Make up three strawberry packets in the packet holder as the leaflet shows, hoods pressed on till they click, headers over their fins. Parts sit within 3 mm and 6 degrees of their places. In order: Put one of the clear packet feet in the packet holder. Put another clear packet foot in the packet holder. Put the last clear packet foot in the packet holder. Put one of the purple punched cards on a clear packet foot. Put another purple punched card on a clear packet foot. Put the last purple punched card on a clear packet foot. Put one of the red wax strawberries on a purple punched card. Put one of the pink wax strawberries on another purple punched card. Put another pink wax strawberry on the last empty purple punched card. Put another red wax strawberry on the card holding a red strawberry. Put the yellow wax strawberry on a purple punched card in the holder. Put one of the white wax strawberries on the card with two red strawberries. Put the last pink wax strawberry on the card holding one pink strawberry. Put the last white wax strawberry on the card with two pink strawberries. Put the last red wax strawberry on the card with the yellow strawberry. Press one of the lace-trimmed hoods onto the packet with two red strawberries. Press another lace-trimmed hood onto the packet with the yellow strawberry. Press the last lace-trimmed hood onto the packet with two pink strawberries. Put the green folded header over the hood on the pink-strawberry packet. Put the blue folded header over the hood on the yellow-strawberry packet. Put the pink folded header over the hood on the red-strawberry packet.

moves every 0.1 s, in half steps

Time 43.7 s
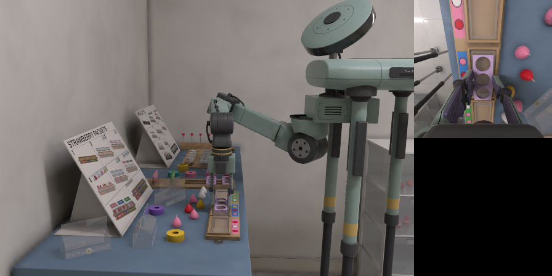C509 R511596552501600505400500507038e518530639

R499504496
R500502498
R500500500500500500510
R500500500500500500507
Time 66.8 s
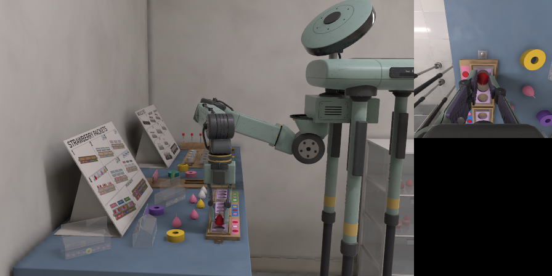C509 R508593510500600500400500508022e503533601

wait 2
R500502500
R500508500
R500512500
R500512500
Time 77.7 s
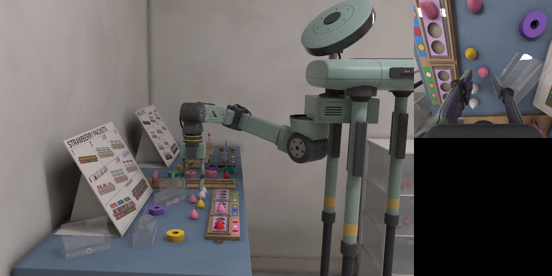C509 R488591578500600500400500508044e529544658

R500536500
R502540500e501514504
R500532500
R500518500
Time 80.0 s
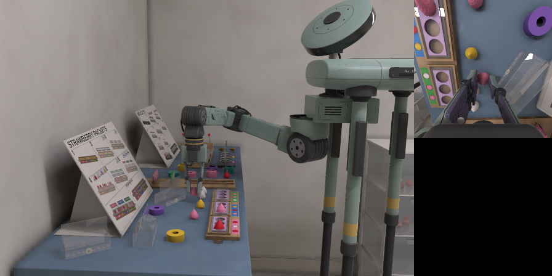C509 R489592579500600500400500508022e530545659

R540446525e535474522
R562468537e552488537
R577482548e568498546
R582488551e585486548
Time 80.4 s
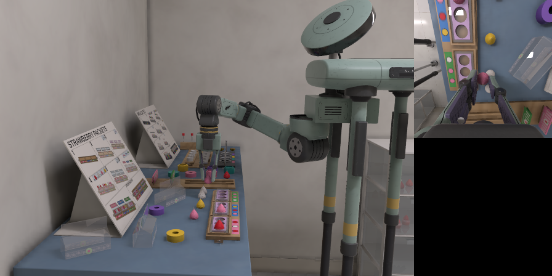C509 R503585588499600500400499508022e541541666

R574496544e585476538
R560506535e569488529
R537526521e540508518
R514542509
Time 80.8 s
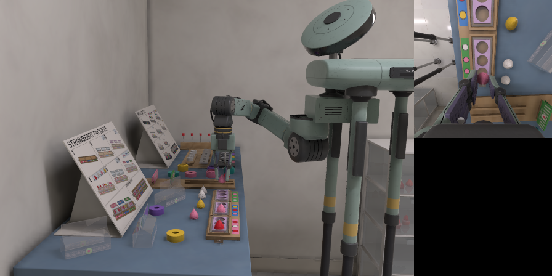C509 R514588594500600500400500508022e556539673

R504540501
R502526500
R500512500
hold
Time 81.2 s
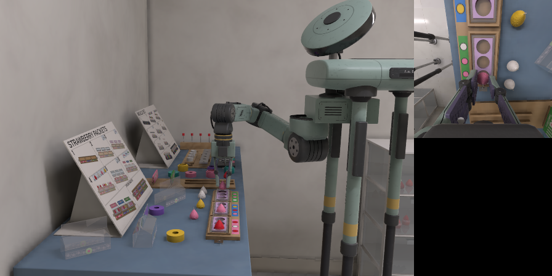C509 R514593594500600500400500508022e556542674

hold
R500500500
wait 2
R500502500
R500508500
R500510502
R500510502
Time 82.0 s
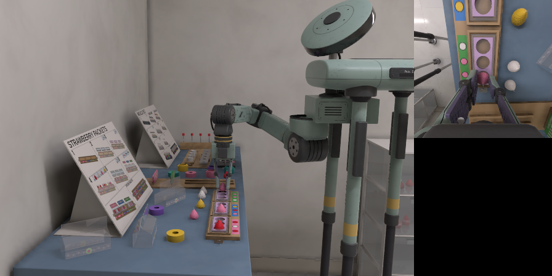C509 R514595595500600500400500508022e556543674

R500512500
R500512500
R500508500
hold
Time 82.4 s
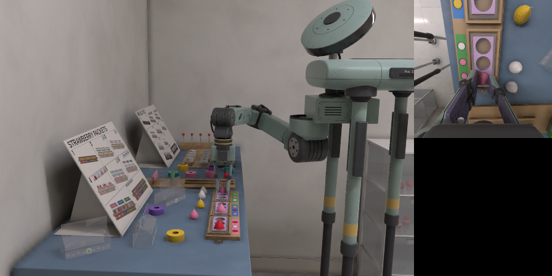C509 R514597595500600500400500508022e556544674

R500502500500500500510
hold
hold
hold
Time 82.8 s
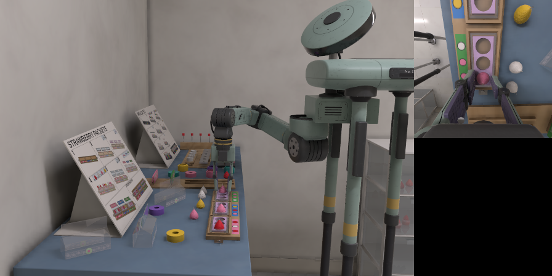C509 R514597595500600500400500508033e556545674

hold
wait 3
R500486500
R500470500
R498448502e505470495
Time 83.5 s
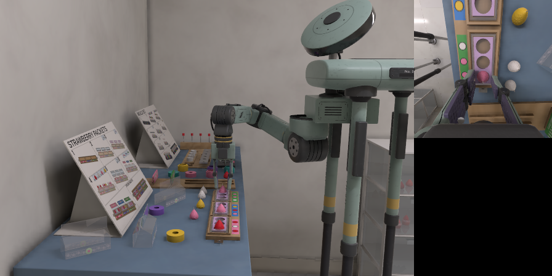C509 R514594595500600500400500508033e556543674

R500430508500500500511e511464496
R503432526e525478503
R507446546e545488511
R510474571e583482518
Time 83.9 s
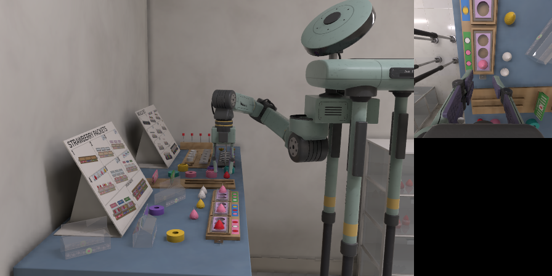C509 R514580600500600500400500508043e562538675

R512494589e600492521
R511506598e607494515
R510512602e598508511
R512516602e593504504
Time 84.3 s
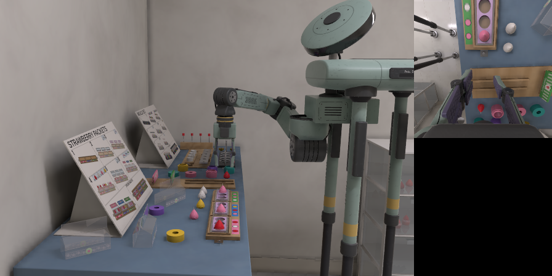C509 R516580618500600500400500508044e584538679

R514516599e587500499
R512514600e573510498
R511514598e559520498
R511516596e557498491
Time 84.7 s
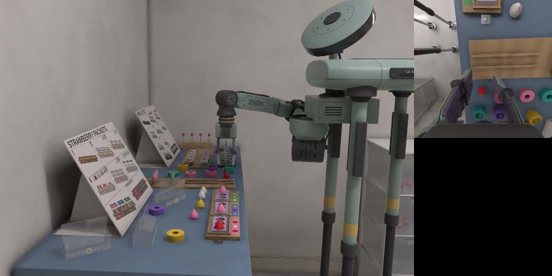C509 R519584642500600499400500507044e601540678

R511518586e549490488
R510520569e533504493
R506524550
R502522530
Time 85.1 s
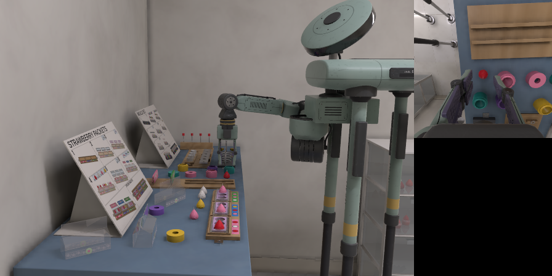C509 R521588658500600499400500508044e609541677

R500518512
R500510502
hold
hold
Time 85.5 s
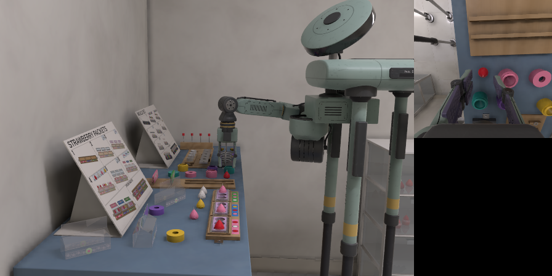C509 R522591660500600500400500508044e609543677

R498512502
R499528504
R500538502
R500540500e502512502
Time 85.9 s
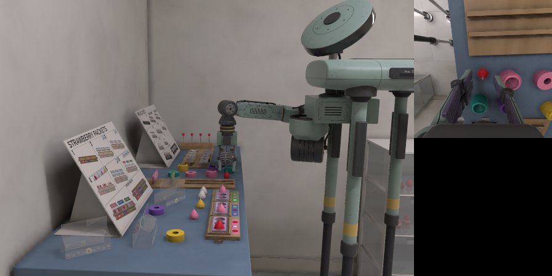C509 R522596660500600500400500508044e610546678

R500530500e504510501
R500518500e502510502
R500508500e500502500
hold
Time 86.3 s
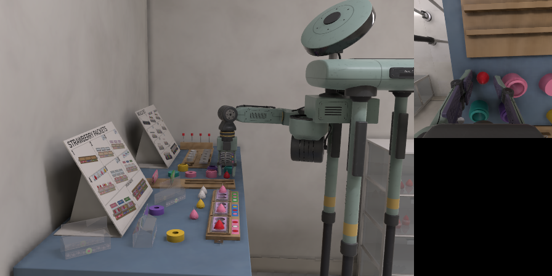C509 R521601660500600500400500508044e610547678

hold
R500500500500500500475
hold
hold
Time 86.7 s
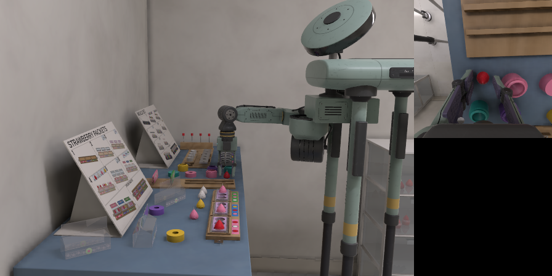C509 R521601660500600500400500508037e610547678

hold
hold
hold
hold
hold
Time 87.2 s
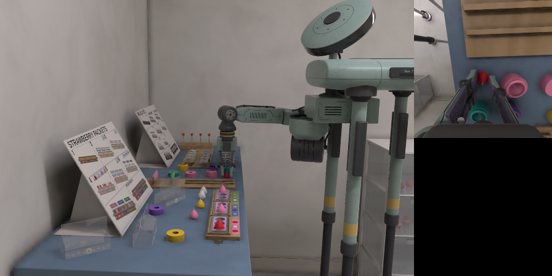C509 R521601660500600500400500508022e610547678

R500486500
R500468498
R500448488
R496436472
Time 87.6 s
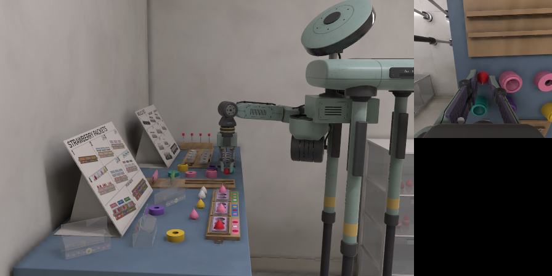C509 R521594659500600500400500508022e609544678

R493440444e479458496
R492454418e469456496
R491470404e459464498
R490482396e449468500
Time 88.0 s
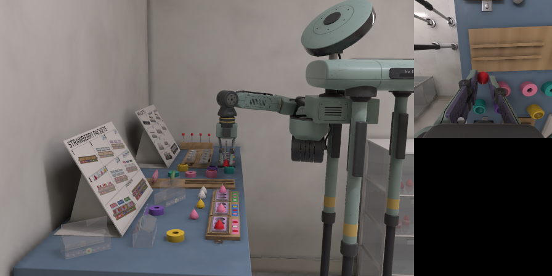C509 R520584643500600501400500508022e603535677

R489490394e440468498
R489496392e436466494
R489498394e427472492
R489498392e410494498
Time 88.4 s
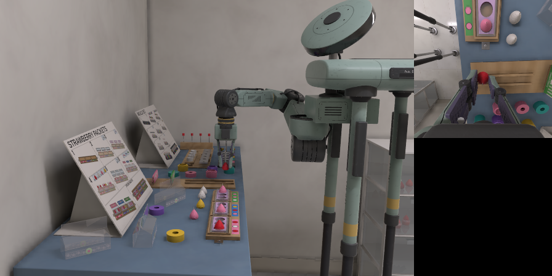C509 R518582620500600501400500508022e588528676

R489498392e400494491
R489498394e395496484
R489496394e389498475
R489496394e383504466
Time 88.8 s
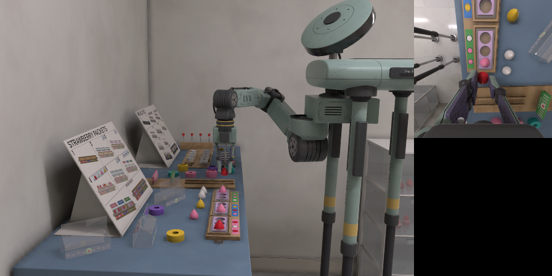C509 R515581597500600501400500508022e565526672

R489498394e383502456
R489498394e383506446
R487496394e387506433
R487496393e391510426
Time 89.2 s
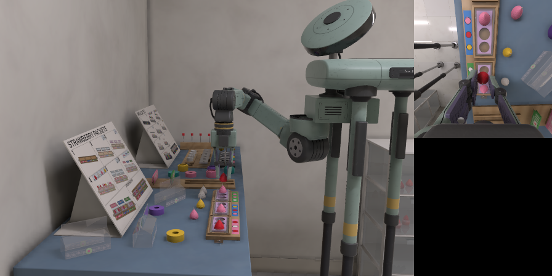C509 R513581576500600501400500508022e539527659

R489498394e400510418
R490498396
R489498394e422502407
R488500396e426516403
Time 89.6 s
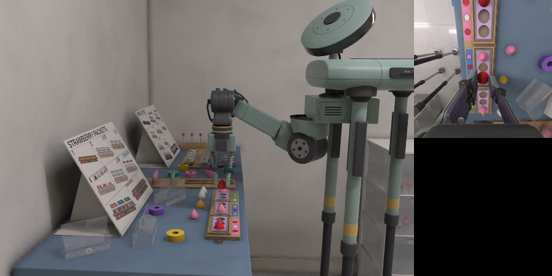C509 R511580550500600501400500508022e519527639

R489504402e443508407
R490508410e459498414
R492518428e472496432
R494532450
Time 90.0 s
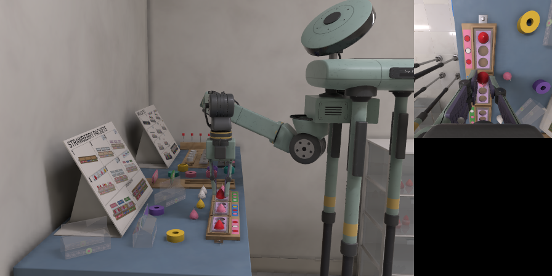C509 R509582530500600501400500508022e509528620

R495544476
R497552495
R498542502
R500524502
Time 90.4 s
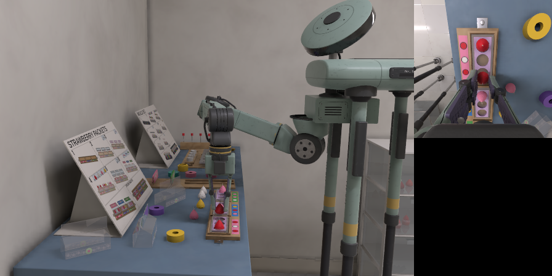C509 R508592527500600500400500508022e507532618

R500512502
R500504500
hold
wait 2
R500502500
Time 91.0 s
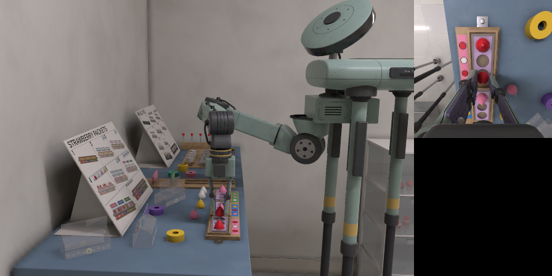C509 R509593527500600500400500508022e506533618

R500508500
R500512498
R502512498
R502510500
